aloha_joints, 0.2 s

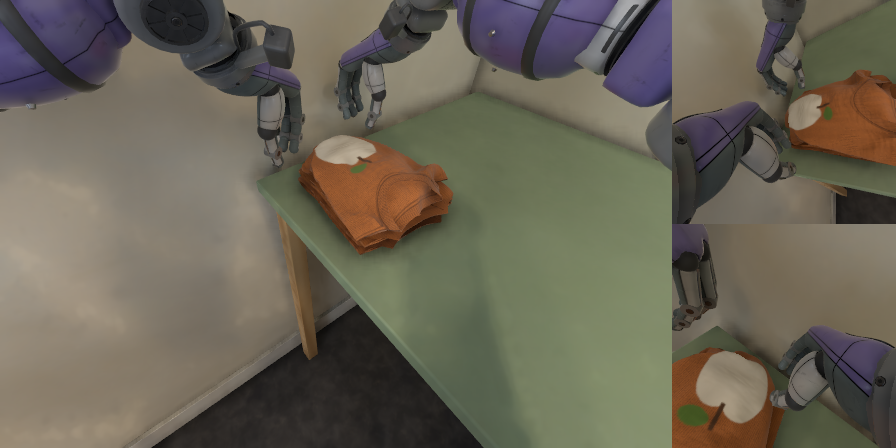R joints 134 13 -91 53 101 -58 -8, 698 18 907, 0 0 -100, 67 74 0, 34, tips 15 22 124, 21 71 125, 4 71 125, -12 72 122. L joints 138 47 -89 113 71 -74 57, 560 115 920, 0 0 -100, -98 22 0, 22, tips 15 -28 124, 21 -65 126, 4 -65 126, -13 -66 122. Torso joints 264. Base. Head 6 46. Camera 208 8 1146, 69 7 -72, 10 -100 0
[2.415, 0.827, -1.553, 1.977, 1.241, -1.299, 0.989, 0.23, 0.015, -0.028, 0.124, 0.021, -0.065, 0.126, 0.004, -0.065, 0.126, -0.013, -0.066, 0.122, 2.344, 0.225, -1.592, 0.928, 1.764, -1.021, -0.145, 0.35, 0.015, 0.022, 0.124, 0.021, 0.071, 0.125, 0.004, 0.071, 0.125, -0.012, 0.072, 0.122, 0.264, 0.000, 0.000, 0.000, 0.100, 0.801]

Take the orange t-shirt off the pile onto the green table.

[2.413, 0.823, -1.556, 1.973, 1.235, -1.302, 0.998, 0.23, 0.015, -0.028, 0.125, 0.021, -0.065, 0.125, 0.004, -0.065, 0.125, -0.012, -0.066, 0.122, 2.342, 0.225, -1.592, 0.927, 1.764, -1.020, -0.145, 0.35, 0.015, 0.022, 0.124, 0.021, 0.071, 0.125, 0.004, 0.072, 0.125, -0.012, 0.072, 0.122, 0.264, 0.000, 0.000, 0.001, 0.097, 0.800]
